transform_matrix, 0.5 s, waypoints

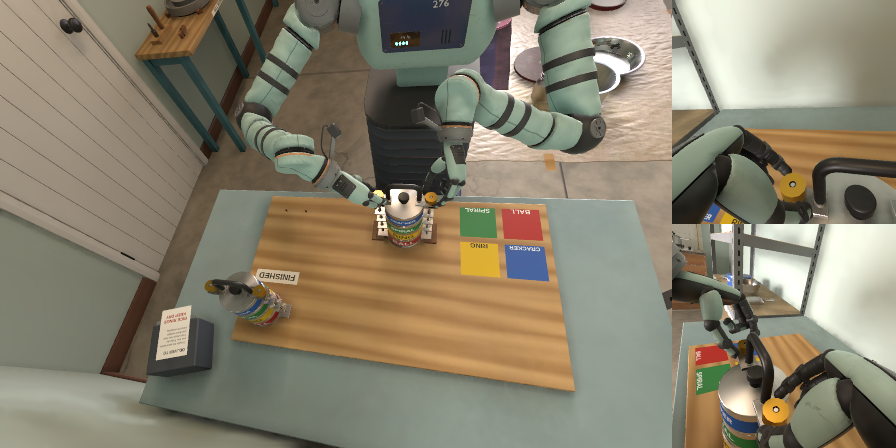R 452 -74 184, -39 42 -82, 73 68 0, 17, tips 12 19 104, 16 60 106, 5 37 60. L 449 41 183, 33 -48 -82, -82 -57 0, 18, tips 13 -18 104, 13 -61 106, 5 -36 62. Base. Camera 835 16 775, -44 -25 -86, -17 97 -19
right matrix: -0.559 0.731 -0.391 0.452 0.601 0.682 0.416 -0.074 0.571 -0.002 -0.821 0.184; gripper: 0.017; thumb: 0.012 0.019 0.104; index: 0.016 0.060 0.106; middle: 0.005 0.037 0.060
left matrix: 0.465 -0.822 0.330 0.449 -0.670 -0.570 -0.475 0.041 0.579 -0.001 -0.816 0.183; gripper: 0.018; thumb: 0.013 -0.018 0.104; index: 0.013 -0.061 0.106; middle: 0.005 -0.036 0.062
base: 0.000 0.000 0.000

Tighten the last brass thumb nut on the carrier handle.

right matrix: -0.558 0.732 -0.392 0.453 0.601 0.682 0.417 -0.075 0.573 -0.003 -0.820 0.183; gripper: 0.010; thumb: 0.012 0.023 0.104; index: 0.013 0.054 0.106; middle: 0.005 0.037 0.062
left matrix: 0.465 -0.822 0.328 0.450 -0.673 -0.569 -0.473 0.040 0.576 -0.001 -0.818 0.182; gripper: 0.011; thumb: 0.013 -0.022 0.104; index: 0.012 -0.055 0.105
base: 0.000 0.001 0.000
